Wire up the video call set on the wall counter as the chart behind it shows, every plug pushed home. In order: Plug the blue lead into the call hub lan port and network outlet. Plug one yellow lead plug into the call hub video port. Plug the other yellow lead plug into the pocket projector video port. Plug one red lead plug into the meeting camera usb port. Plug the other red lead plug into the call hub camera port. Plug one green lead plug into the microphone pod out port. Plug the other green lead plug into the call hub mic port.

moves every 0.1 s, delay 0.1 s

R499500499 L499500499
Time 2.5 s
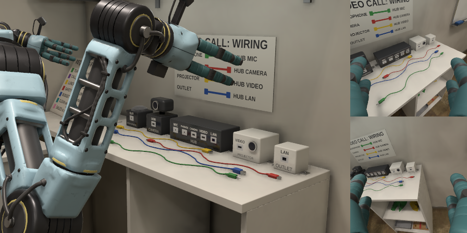C512 R512518448552525581576528442112t519434631i519566631m481566631r481434631e453574397 L414529614595530508508503400112t519566631i519434631m481434631r481566631e337577575

hold
hold
hold
R499499500 L499499500
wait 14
R499500500
R500500504499498499500
R500501512498496499500e507499503
R501502522496493498500e513498505
R501504532494490497500e518496507
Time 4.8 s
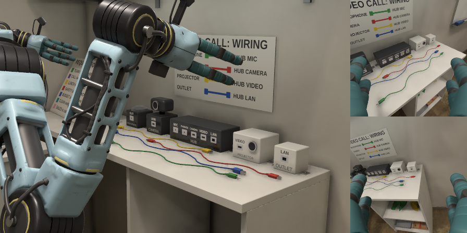C512 R512519451550527583579527444112t519434631i519566631m481566631r481434631e454574398 L414529614595530508508503400112t519566631i519434631m481434631r481566631e337577575

R500506542492486496500e523494509
R497508551489483495500e528492510
R494510559486481494500e532489512
R490513564483479492500e535485513
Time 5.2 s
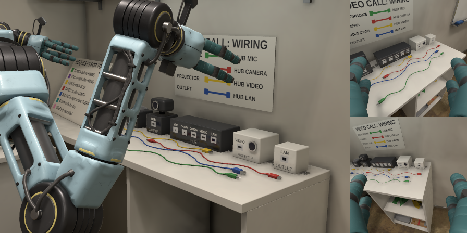C512 R512521465537534586588517455112t519434631i519566631m481566631r481434631e462571401 L414529614595530508508503400112t519566631i519434631m481434631r481566631e337577575

R486517567481478490500e536482514
R482523567478476488500e535479514
R479529565476476487500e534476514
R477535559474476486500e533473514
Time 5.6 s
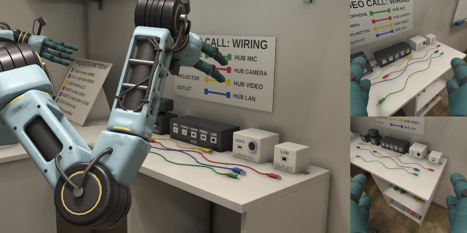C512 R507528487521550584597499476112t519434631i519566631m481566631r481434631e473565405 L414529614595530508508503400112t519566631i519434631m481434631r481566631e337577575

R476542551472477486500e530471512 L499500499
R478548541470479485500e527470510
R481552530469480485500e524468507
R486556518469482485500e520468504
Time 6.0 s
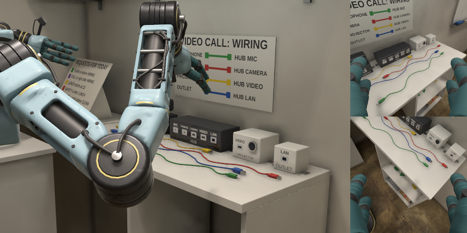C512 R499545502513574566597478506112t519434631i519566631m481566631r481434631e483556409 L414529614595530508508503400112t519566631i519434631m481434631r481566631e337577575

R491557507470484486500e516469501
R496556497471486488500e512471499
R500554489472488489500e509473497
R503550482474490491500e506476495
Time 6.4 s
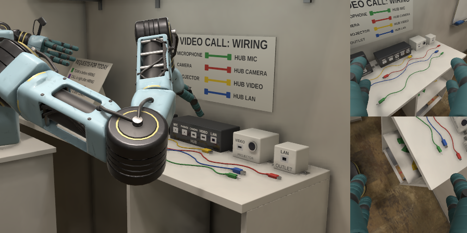C512 R498563502516589542591470529112t519434631i519566631m481566631r481434631e487547409 L414529614595530508508503400112t519566631i519434631m481434631r481566631e337577575

R505544478476492492500e505478495
R506538476479494493500e503482494
R505531477483495495500e502483496
R505524479486496496500e501487496
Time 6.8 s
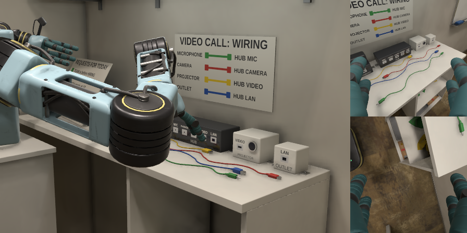C512 R500574495521595525587471541112t519434631i519566631m481566631r481434631e488540407 L414530614595530508508503400112t519566631i519434631m481434631r481566631e337577575

R503518483490497497500e500490498
R502511488493498498500
hold
hold
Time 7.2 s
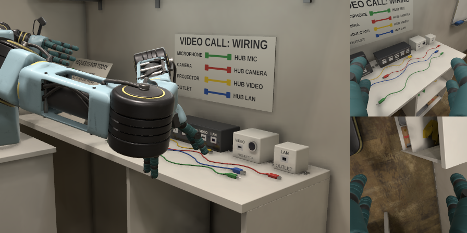C512 R501579491523596516585472546112t519434631i519566631m481566631r481434631e488538406 L414529614595530508508503400112t519566631i519434631m481434631r481566631e337577575

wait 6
R499499498
hold
hold
R499500499
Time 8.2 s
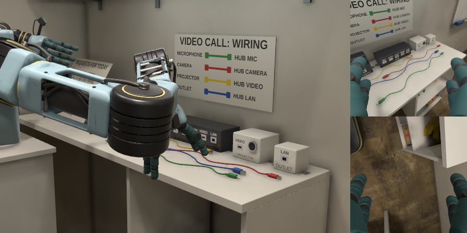C512 R501579490522596516585473546112t519434631i519566631m481566631r481434631e488538406 L414529614595530508508503400112t519566631i519434631m481434631r481566631e337577575

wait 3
L501497497499501499500
L506493493495502496500e498499501
L513487486489504492500e496497501
L519480478481506487500e493495501
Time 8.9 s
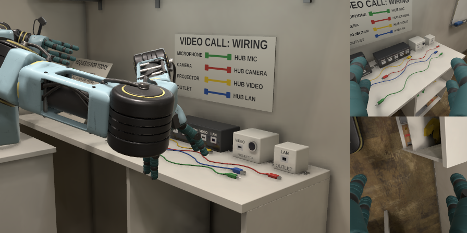C512 R501579490522596516585473546112t519434631i519566631m481566631r481434631e488538406 L415528613596528506507500400112t519566631i519434631m481434631r481566631e337576575

L525472470472509483500e490493502
L528465463461512479500e488492503
L529459459449515478500e487490504
L528456460436518477500e486488504
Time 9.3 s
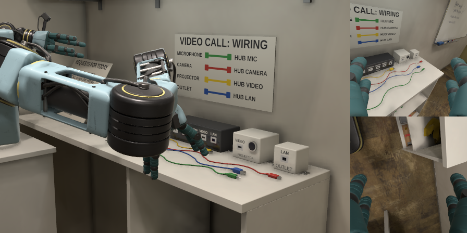C512 R501579490522596516585473546112t519434631i519566631m481566631r481434631e488538406 L423520604599510491495470405112t519566631i519434631m481434631r481566631e333573577

L525454466423520479500e485486504
L523458479409522482500e484485504
L523467497396523486500e484483505
L525485519385522491500e485482505
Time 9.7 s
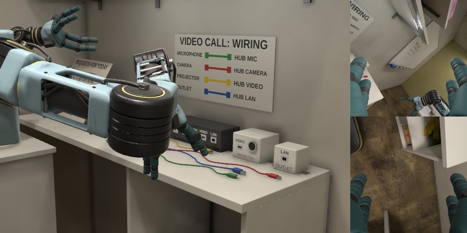C512 R501579490523596516585473546112t519434631i519566631m481566631r481434631e488538406 L433503594592469478464411473112t519566631i519434631m481434631r481566631e328568578

L529513539376519496500e486481506
L532549553369514501500e486479506
L532590558365505505500e487478507
L525631552365495510500e488476508
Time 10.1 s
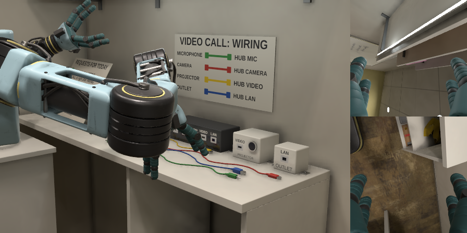C512 R501579490523596516585473546112t519434631i519566631m481566631r481434631e488538406 L442511608590459516467460585112t519566631i519434631m481434631r481566631e324562580

L509661537370483515500e491475510
L488666521381471519500e495476513
L471645510398462521500e503479518
L462607506418458522500e513482522
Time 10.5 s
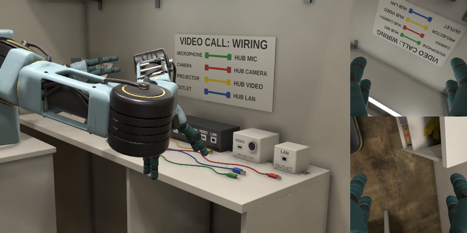C512 R501579490522596516585473546112t519434631i519566631m481566631r481434631e488538406 L444555620586514550452558566112t519566631i519434631m481434631r481566631e322556583

L459566503435459522500e519485524
L460535500449463522500e523486525
L462515494458468521500e523486523
L464503489466474520500e521486521
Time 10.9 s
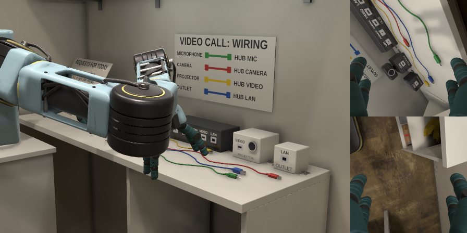C512 R501579491523596516585473546112t519434631i519566631m481566631r481434631e488538406 L432578621554568550426566491112t519566631i519434631m481434631r481566631e327553589

L466496486473479519500e518487517
L470493485479484516500
L476492487484488513500
L482493490489492510500
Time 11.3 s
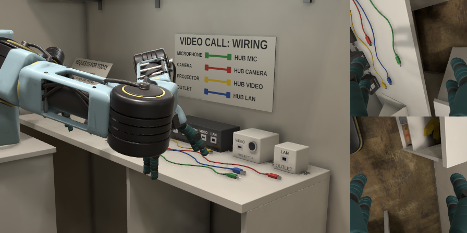C512 R501579490523596516585473546112t519434631i519566631m481566631r481434631e488538406 L420578616528590535421542454112t519566631i519434631m481434631r481566631e331550593

hold
L494496497497498503500
hold
hold
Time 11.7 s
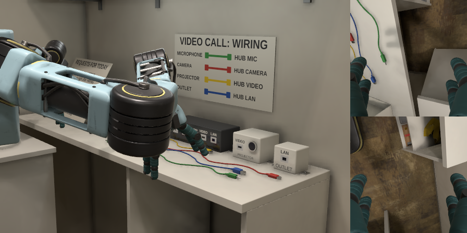C512 R501579490522596516585473546112t519434631i519566631m481566631r481434631e488538406 L418577614522593531421535449112t519566631i519434631m481434631r481566631e332548594

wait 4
L499499499
hold
hold
hold
B503501501
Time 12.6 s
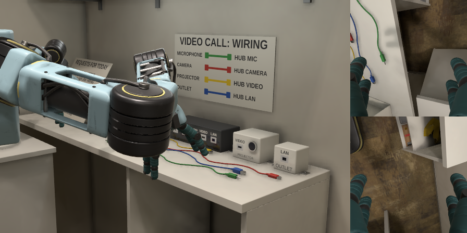C512 R501579490522596516585473546112t519434631i519566631m481566631r481434631e488538406 L417577614521593531421535449112t519566631i519434631m481434631r481566631e333548594

B510503503
B519507505
B529510508
B538513510
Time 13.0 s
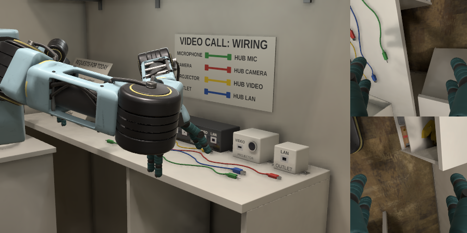C512 R506579500522596517584472547112t519434631i519566631m481566631r481434631e494538414 L421577622521593531422535448112t519566631i519434631m481434631r481566631e336548600

B545516512
B550518514
L499500500 B555520515
B558521516
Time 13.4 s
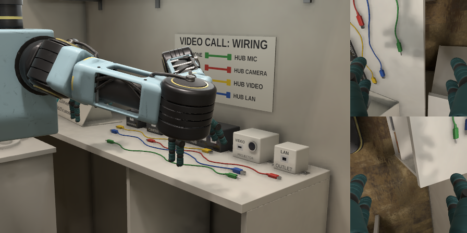C512 R517579521522596517582473550112t519434631i519566631m481566631r481434631e509538436 L428577640520593532424535445112t519566631i519434631m481434631r481566631e344548616

B558521516
B557520516
B555520515
B551518514
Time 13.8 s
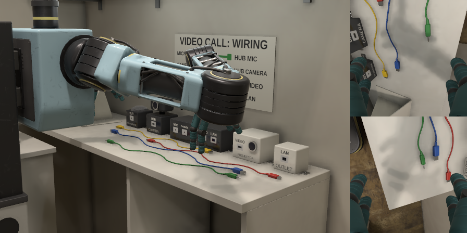C512 R530579549521596518579473554112t519434631i519566631m481566631r481434631e526538463 L435577664518593532427535441112t519566631i519434631m481434631r481566631e352548635

B545516512
B538513510
B530510508
B521507506
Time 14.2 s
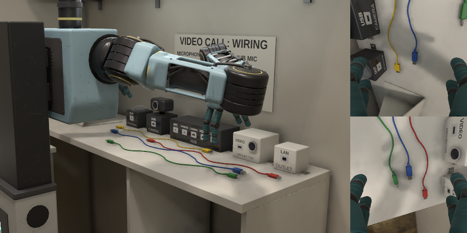C512 R539579569520596519578473557112t519434631i519566631m481566631r481434631e537537482 L440577681517593533429535439112t519566631i519434631m481434631r481566631e358548648

B511504503
hold
hold
hold
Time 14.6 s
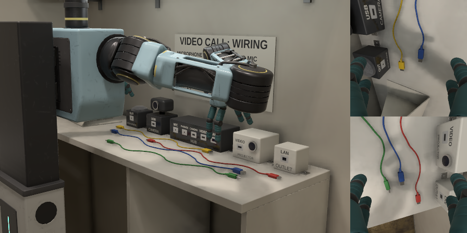C512 R539579570520596519577472557112t519434631i519566631m481566631r481434631e539537485 L440577682517593533429535439112t519566631i519434631m481434631r481566631e359549650

hold
hold
hold
hold
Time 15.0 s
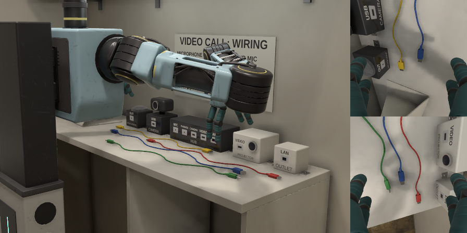C512 R540579571520596519577473557112t519434631i519566631m481566631r481434631e539538485 L440577682517593533429535439112t519566631i519434631m481434631r481566631e359548650

hold
hold
hold
R500501500t500501500i500499500m500499500r500501500 L499501500t500499500i500501500m500501500r500499500
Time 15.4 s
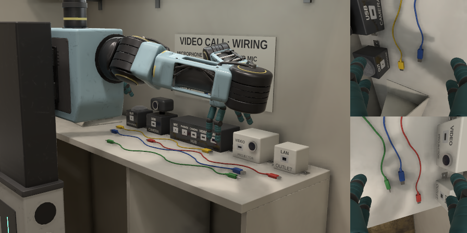C512 R540579571520596519577473557112t519434631i519566631m481566631r481434631e539538485 L440577682517593533429535439112t519566631i519434631m481434631r481566631e359548650

R500506500498500502500t500512500i500488500m500488500r500512500 L499506500498500501500t500488500i500512500m500512500r500488500
R501513500497500504500 L499512501495500503500
R502521500495500506500t500511500i500489500m500489500r500511500 L500521502491500505500t500489500i500511500m500511500r500489500
R503528501493500507500t500511499i500490499m500490499r500510499 L500528503488500506500t500489500i500511500m500511500r500490500
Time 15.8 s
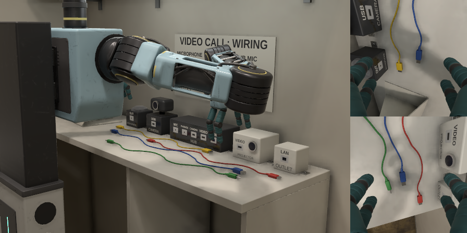C512 R540583571516598515578478558090t519447631i519553632m481553632r481447632e539539486 L440582682514595528428529437090t519553631i519446631m481446631r481554631e360548651

R503532501492500508500t500511497i500489499m500489499r500511499 L501535504485500508500t500489497i500511499m500511499r500489499
R503535501491500509500t500511491i500489494m500489494r500511494 L501539505483500508500t500489492i500511495m500511495r500489495
R503534501492501509500t500517483i500487487m500487487r500513487 L500539505484500508500t500485484i500511488m500511488r500489488
R503532501493500509500t500515484i500484483m500484483r500516483 L500536504485500507500t500485484i500516483m500516483r500484483
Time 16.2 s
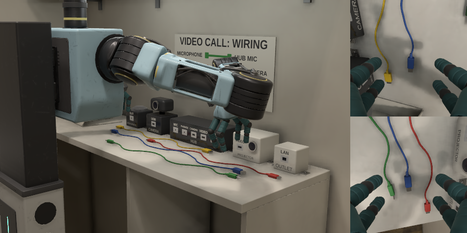C512 R541593571508599507580490559061t519463622i519541626m481541626r481459626e540543491 L440592684507599512427513433063t519538623i519459627m481459627r481541627e366552653

R503527500494500507500t500511488i500487485m500487485r500513485 L500529502488501506500t500488488i500514485m500514485r500486485
R502521500495500506500t500504495i500491489m500491489r500509489 L500522501491501505500t500496495i500511489m500511489r500489489
R501514499t500502498i500496496m500496496r500504496 L500513500t500498497i500504495m500504495r500496495
Rt500500499i500500499m500500499r500500499 Li500502497m500502497r500498497
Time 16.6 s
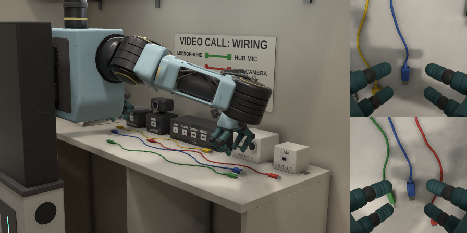C512 R542600571500600501580499559037t519474611i519527611m481527611r481473611e540546494 L440600684501600501426501433037t519527612i519473612m481473612r481527612e371556653

R499503499t500503498i500496499m500496499r500504499 Lt500498499i500502499m500502499r500498499
Rt500501500i500499500m500499500r500501500 L499500499t500494497i500509496m500509496r500491496
Rt500503499i500495498m500495498r500505498 Lt500498499i500503499m500503499r500497499
Rt500499500i500501499m500501499r500499499 Lt500502500i500498500m500498500r500502500
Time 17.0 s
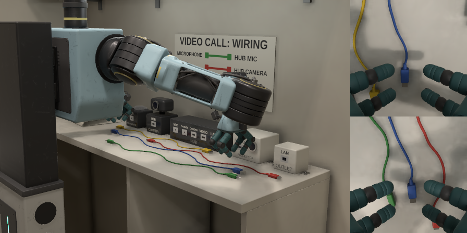C512 R542601571500600500581500559033t519476610i519525611m481525611r481475611e540546495 L440601684500600500426500433028t519523609i519479609m481479609r481522609e371557653

Ri500501499m500501499
Rt500498501i500502500m500502500r500498500 Lt500502501
R500500499t500504500i500497499m500497499r500503499 L500501499t500496499i500503499m500503499r500497499
R500506500500497500500t500504499 L500507502t500496499i500503499m500503499
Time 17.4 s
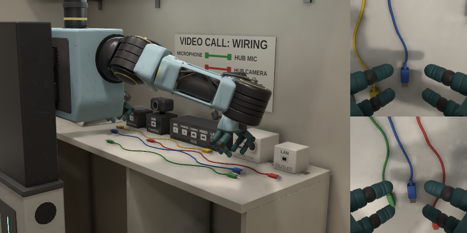C512 R542601571500600500580500559032t519477610i519524610m481524610r481476610e540546495 L440601685500600500426500433031t519524610i519476610m481476610r481524610e371557653

R501512501500495500500t500503499 L501514504i500503499m500503499
R501520502500493500500t500502499i500499499m500499499r500501499 L501520505500501500500i500502499m500502499r500498499
R501524502500493500500t500503499i500496498m500496498r500504498 L501524504t500497498i500505497m500505497r500495497
R500525501500494500500t500501499i500498499m500498499r500502499 L501524503t500499499i500502499m500502499r500498499
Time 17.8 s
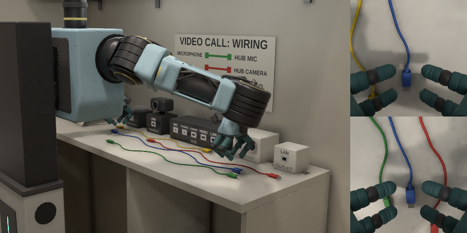C512 R542607572500600500576500565025t519480609i519521608m481521608r481479608e539548496 L441607686500600500425500434024t519521608i519480608m481480608r481520608e372558653

R499525500t500499500i500499500m500499500r500501500 L501524502t500500501i500500501m500500501r500500501
R499522500t500499501 L500520501t500501501
R500517499 L500516500i500499501m500499501r500501501
R500511499 L500510499
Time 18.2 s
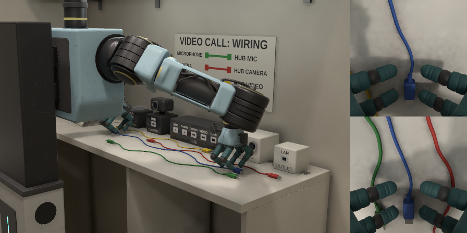C512 R542613573499600500575501566026t519479609i519521609m481521609r481479609e538551496 L441613687500600500425500434026t519521609i519479609m481479609r481521609e373561652

hold
L499502499
Rt500505500i500496501m500496501r500504501 L499500499t500495500i500505500m500505500r500495500
hold
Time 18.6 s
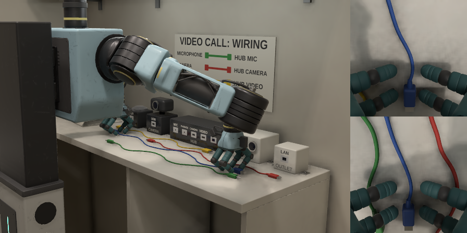C512 R542615572500600500575500567024t519480609i519520609m481520609r481480609e538551496 L441615687500600500425500434024t519520609i519480609m481480609r481520609e373561652

Rt500505500i500495500m500495500r500505500 Lt500495500i500505500m500505500r500495500
Rt500505500i500495500m500495500r500505500 Lt500495500i500505500m500505500r500495500
Rt500505500i500495500m500495500r500505500 Lt500495500i500505500m500505500r500495500
Rt500505500i500495500m500495500r500505500 Lt500495500i500505500m500503500r500499500
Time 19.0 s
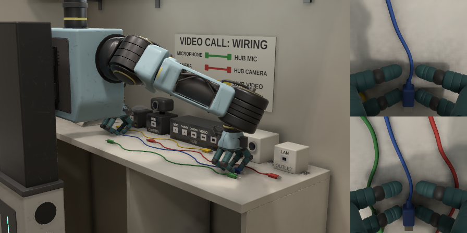C512 R542615573500600500575500566011t519487609i519514609m481515609r481485609e538551496 L441615687500600500425500434011t519513609i519486609m481485609r481514609e373561652

Rt500505500i500495500m500501500r500499500 Lt500495500i500505500m500499500r500501500
Rt500505500i500495500 Lt500495500i500505500m500499499
Rt500505500i500495500 Lt500495500i500505500
Rt500505500i500495500 Lt500495500i500505500
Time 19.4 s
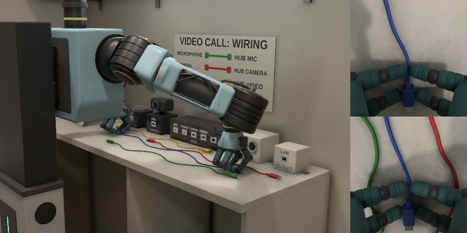C512 R542615573500600500575500566000t519493609i519509609m481515609r481485609e538551496 L441615687500600500425500434000t519507609i519492609m481484609r481515609e373561652

Rt500505500i500495500 Lt500495500i500505500
Rt500505500i500495500 Lt500494500i500506500
Rt500503497i500495497m500496498r500505498 Lt500497497i500505496m500505497r500495497
Rt500509491i500486488m500486491r500514491 Lt500491491i500514487m500514490r500486490
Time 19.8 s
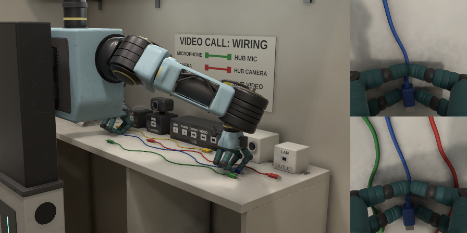C512 R542614573500600500575500566000t519495610i519508610m481514608r481486609e538551496 L441614687500600500425500434000t519506611i519492611m481485608r481514609e373561652

Rt500513486i500480479m500480483r500520483 Lt500486485i500521478m500520483r500479483
Rt500514485i500479478m500480482r500520481 Lt500485485i500522477m500521482r500479482
Rt500514486r500520482
Rm500481483
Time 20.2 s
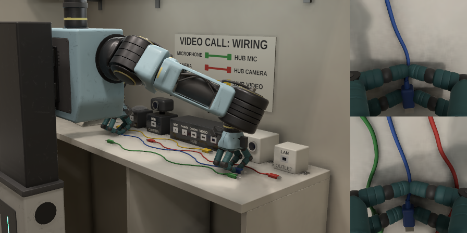C512 R542615573500600500575500566000t519496609i519507609m481512607r481487608e538551496 L441615687500600500425500434000t519505610i519493609m481487608r481512608e373561652

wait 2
R500491499500499499500 L500490498501501500500
R500481498501498498500 L502479496502502499500
R501469497503495495500 L506465491505506498500
R501461496504491493500 L510456485508511496500
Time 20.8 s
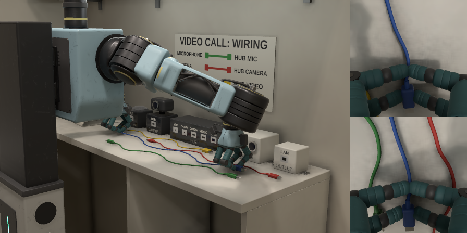C512 R543610572502600501573498568000t519496609i519507609m481512607r481487608e539550495 L442610686501600502424502436000t519505610i519493609m481487608r481512608e372559652

R502455495506487491500e503479485 L515449480511515494500i500521478
R503452494506485489500 L518445475513517493500
R504451492506483489500 L521445470513519493500
R504452491505482489500 L524448465512520493500
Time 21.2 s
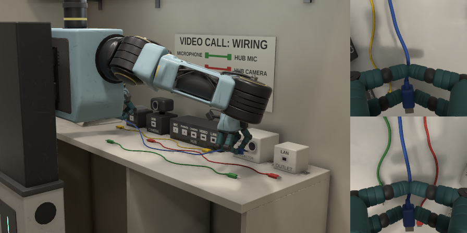C512 R544594571513599510560485579000t519496609i519507609m481512607r481487608e539543490 L448591678510598516413517453000t519505609i519493609m481487608r481512608e370555654

R504455489504481490500 L528455459511522493500
R504460487502480492500 L531462453509523493500
R504466485500479494500 L535470448507524494500e528506507
R504472484498478495500i500479479 L539477444505524494500e535507508
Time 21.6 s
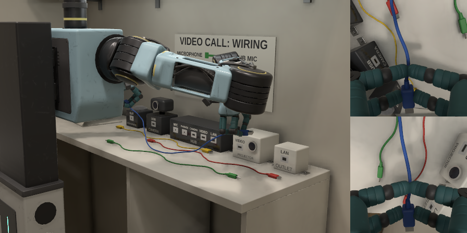C512 R545583568518597515542478588000t519496609i519507609m481512607r481487608e538537483 L457581667520595522407526474000t519505609i519493609m481487608r481512608e375556656

R504478483496478496500 L541481443504524495500e540503510
R504482482495478498500 L542484442503524495500e545500510
R504484481494478498500 L542485442502523495500e547495510
R503485480493478498500 L541485440502523495500e550495508
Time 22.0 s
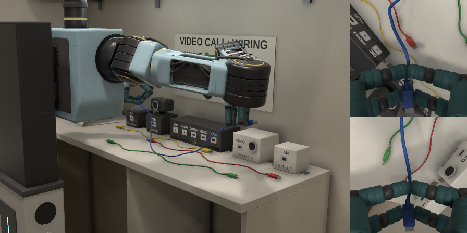C512 R547576562518597516519481596000t519496609i519507609m481512607r481487608e536533478 L471575649530593520405531499000t519505609i519493609m481487608r481512608e388556659

R503486480493478498500 L539485439502523495500e551492506
R503486480493478499500 L537485438502524495500e554494501
R503485480493478499500 L534486437503524495500e554490499
R503486480493478499500 L533487437503525496500e554488497
